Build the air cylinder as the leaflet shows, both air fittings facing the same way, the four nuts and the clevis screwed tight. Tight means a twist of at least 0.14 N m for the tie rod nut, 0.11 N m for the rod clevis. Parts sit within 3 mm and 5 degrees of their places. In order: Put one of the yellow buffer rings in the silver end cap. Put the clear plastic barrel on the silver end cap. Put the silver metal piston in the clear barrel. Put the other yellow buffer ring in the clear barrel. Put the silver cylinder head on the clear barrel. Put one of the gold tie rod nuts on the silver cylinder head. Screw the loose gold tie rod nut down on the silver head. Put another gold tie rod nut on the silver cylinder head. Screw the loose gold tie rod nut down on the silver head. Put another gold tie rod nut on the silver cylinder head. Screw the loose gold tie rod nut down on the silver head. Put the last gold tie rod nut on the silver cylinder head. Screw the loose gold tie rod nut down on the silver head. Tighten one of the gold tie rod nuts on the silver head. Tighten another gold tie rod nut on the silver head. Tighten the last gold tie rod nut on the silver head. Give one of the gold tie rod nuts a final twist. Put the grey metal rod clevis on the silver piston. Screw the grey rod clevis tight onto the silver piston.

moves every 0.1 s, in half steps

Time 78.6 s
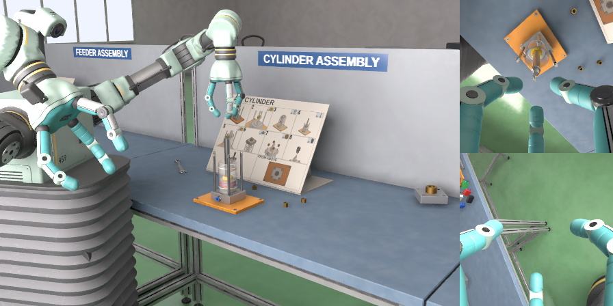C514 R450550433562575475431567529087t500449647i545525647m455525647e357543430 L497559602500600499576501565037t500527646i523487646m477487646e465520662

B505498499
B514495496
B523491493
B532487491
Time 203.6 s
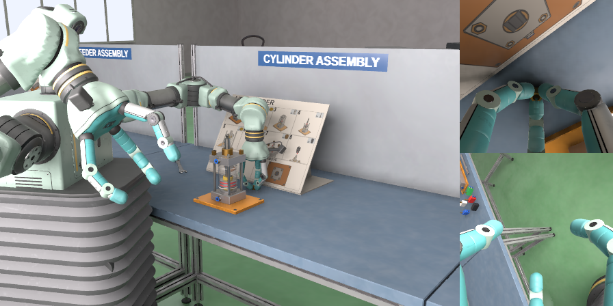C514 R471550418562575476430567527087t500449647i545525647m455525647e378543413 L518623631500600500565500424007t500511646i510494646m489494646e466553678

hold
L498472500500498500500e500480498
L496444500500494500500
L490408492500484498500
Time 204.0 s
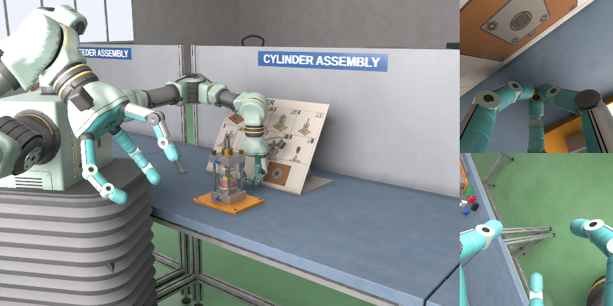C514 R471550418562575476430567527087t500449647i545525647m455525647e378543413 L518617631500600500567500426007t500511646i510494646m489493646e466551678

L478386482500474500500
L465368469500460500500
L453360457500450500500
L441360449500444500500
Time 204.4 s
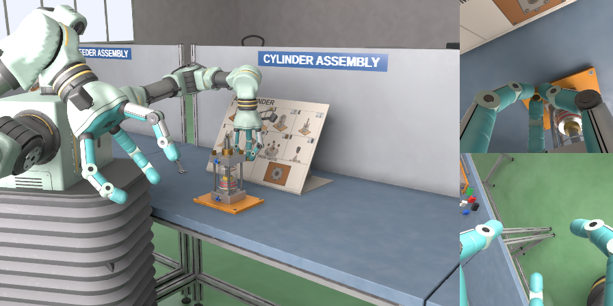C514 R470549418562575476431567527087t500449647i545525647m455525647e378543413 L511595625501600500583500445007t500511646i510494646m489493646e464542678

L433366443500444502500
L429380438500450502500
L429402436500458502500
L445454451500472500500
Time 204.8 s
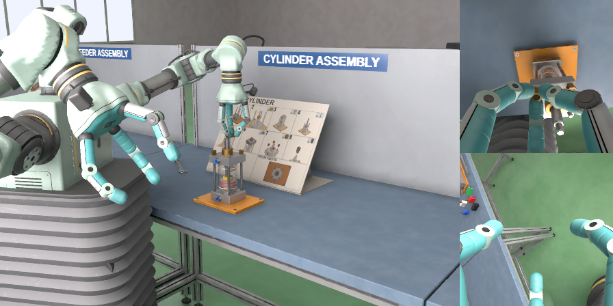C514 R470550418562575476431567527087t500449647i545525647m455525647e378543413 L499575614501600500596499472007t500511646i510494646m489493646e465532674

L465508469500484500500
L482544488
L492552498
L498536502
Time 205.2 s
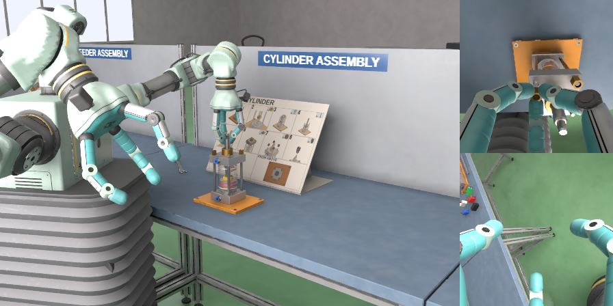C514 R471550418562575476430567527087t500449647i545525647m455525647e378543413 L496581611500600500597500476007t500511646i510494646m489493646e467535674

hold
hold
hold
hold
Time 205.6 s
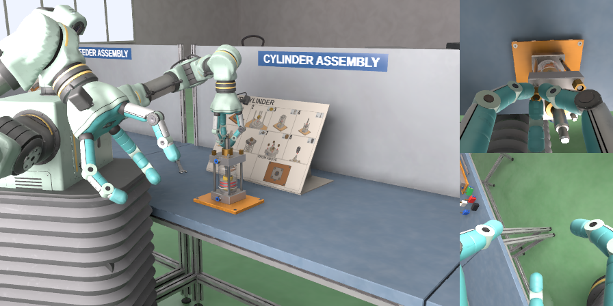C514 R470550418562575476431567527087t500449647i545525647m455525647e378543413 L496582611500600500597500476007t500511646i510494646m489493646e467536674

L496504502500498502500
L496510504
L496514504
L498512504
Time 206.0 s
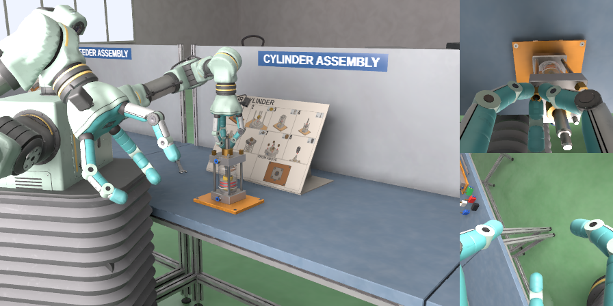C514 R470550418562575476430567527087t500449647i545525647m455525647e378543413 L496584612500600500597500477007t500511646i510494646m489494646e467537674

L498508502
hold
hold
L496500502498530500500
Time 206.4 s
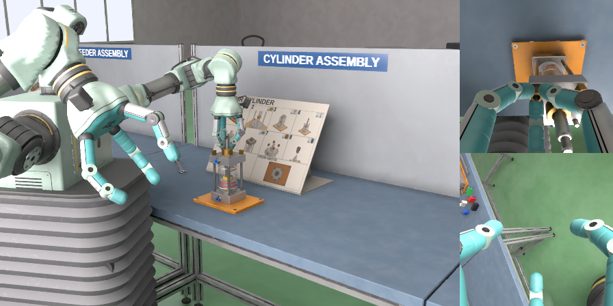C514 R470550418562575476430567527087t500449647i545525647m455525647e378543413 L496585612500600500597500476007t500512646i510495646m489494646e467537674

L498500502500558500500
L498500502500580500500
L498500502500584500500
L498500502500586500500
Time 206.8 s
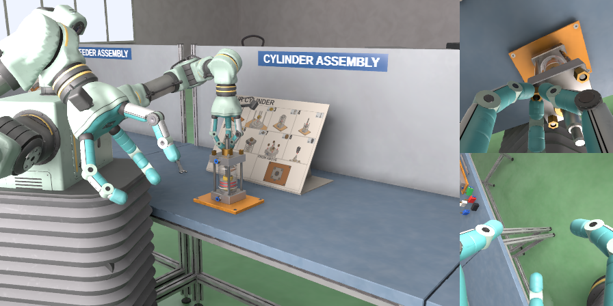C514 R470550418562575476431567527087t500449647i545525647m455525647e378543413 L496585612500600500576500436007t500512646i510495646m489494646e466536674

L498500502500580500500
L498500502500556500500
L496500502500530500500
hold
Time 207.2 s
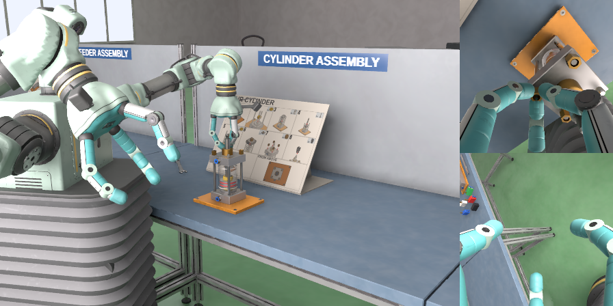C514 R470550418562575476431567527087t500449647i545525647m455525647e378543413 L496585611500600500553500415007t500512646i510494646m489494646e466535674

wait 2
Lt500494497i492504496m508505496
Lt500501500i499500500m501500500
Lt500501500i501499500m499499500
L498500502t500502500i502499500m498498500
Lt500503500i502498500m497498500
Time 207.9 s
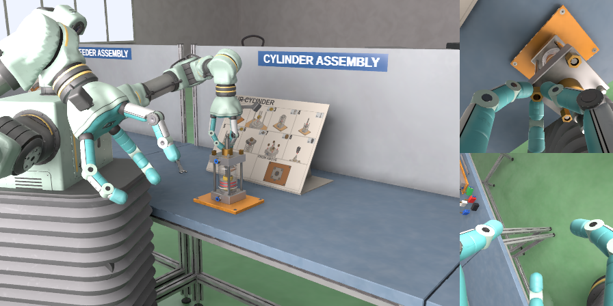C514 R470550418562575476431567527087t500449647i545525647m455525647e378543413 L496585612500600500552500415011t500514646i512494647m488493646e466535674

hold
Li501499500m499500500
Li502499500m499500500
L498490500t500501500
L496476500m499499500
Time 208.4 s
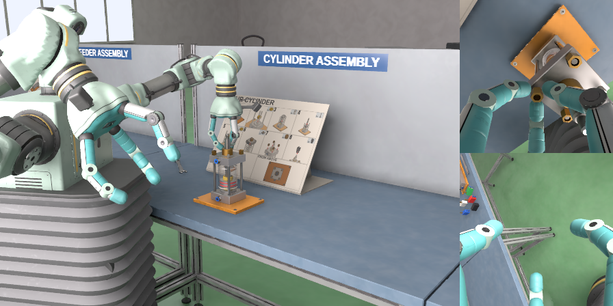C514 R470550418562575476430567527087t500449647i545525647m455525647e378543413 L496585612500600500552501415017t500517646i514492647m486492646e466535674

L496472500
hold
hold
hold
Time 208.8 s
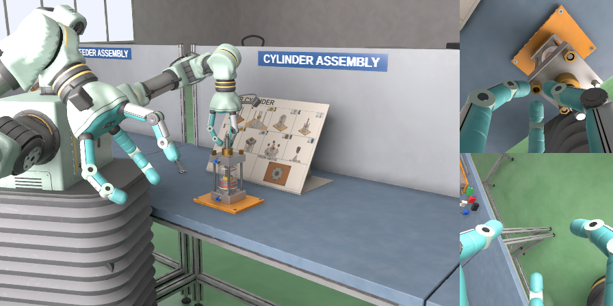C514 R470550418562575476431567527087t500449647i545525647m455525647e378543413 L496582611500600500552500415018t500517646i515491647m485491646e466534674

hold
L498498502500464500500t500495500i496503500m504502500e500496500
L498498502500426500500
L498496502500390498500t500495500i496503500
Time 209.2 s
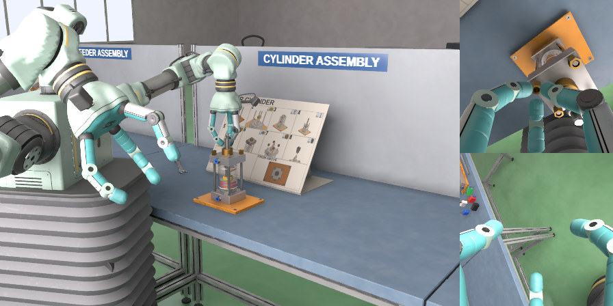C514 R470549418562575476431567527087t500449647i545525647m455525647e378543413 L496582611500600500573500432011t500513646i512494647m488493646e466533674

L498498502500380498500t500498499i497501498m502501499
L498498502500410500500t500492496i489506494m510506495
L498498500500452500500t500498499i496502498m503502498
Lt500491496i489506494m511507494
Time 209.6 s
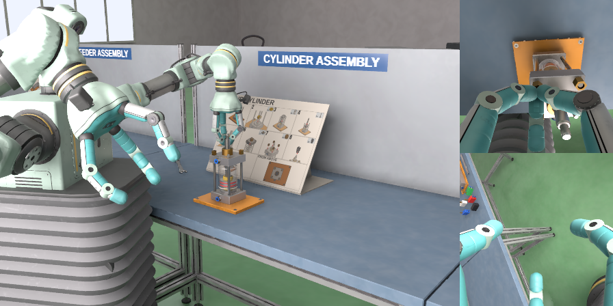C514 R470550418562575476430567527087t500449647i545525647m455525647e378543413 L496582611500600500597500475001t500509645i506496644m492496644e467535674

Lt500491496i489506493m511506493
L498498502t500498499i496502498m503502498
L498498502500494500500t500504502i504498503m496497503
L500498502500452500500m497498503
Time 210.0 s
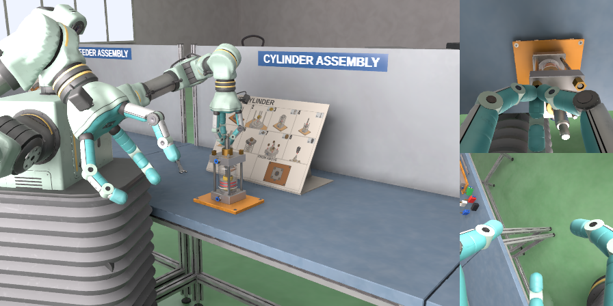C514 R470550418562575476430567527087t500449647i545525647m455525647e378543413 L496582611500600501597500478002t500510645i507496645m492495645e467535674

L500500502498422500500
L500512502498470500500
L498522502500550500500
L498520502500614500500
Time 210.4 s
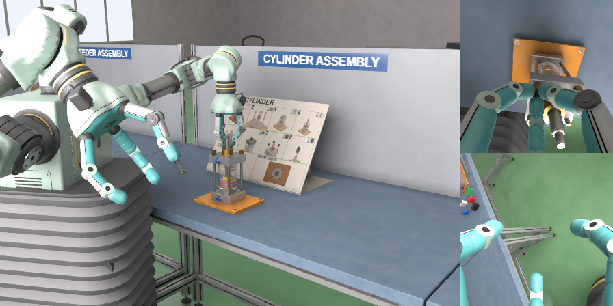C514 R470549418562575476431567527087t500449647i545525647m455525647e378543413 L496583611500600500599500483007t500512646i510494647m490494647e467537674

L498512502500636500500
L498510502500644500500
L498502502500636500500t500497500
L498494502500594500500i498502499m502501499
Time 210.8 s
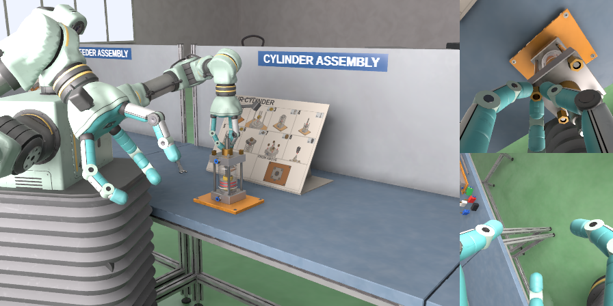C514 R471550418562575476430567527087t500449647i545525647m455525647e378543413 L496585611500600500553500415010t500513648i511493648m488494647e466535674

L498488500500540500500t500497499i497502498m503501499
L498482502500466500500
L498476502500408500500t500496498m504501498e502492496
L498482502500372500500t500496498i496503498
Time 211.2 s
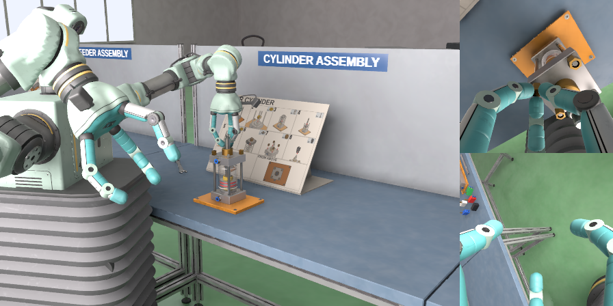C514 R470550418562575476430567527087t500449647i545525647m455525647e378543413 L496582611500600500571500430006t500511647i509494646m491494646e466534674

L498490500500362500500i498502499
L498498500500358500500t500501500i501500500m499500500
L498502502500374500500i501499501
L498512502500454500500
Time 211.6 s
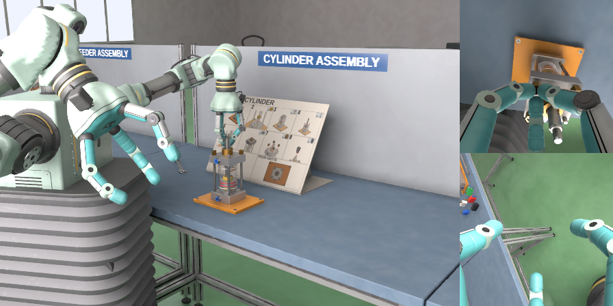C514 R471550418562575476430567527087t500449647i545525647m455525647e378543413 L496582611500600500600500503005t500511646i509495646m491494646e467536674

L498522502500548500500m499500501
L498520502500614500500
L498514502500636500500
L498512502500642500500t500500501i500501500
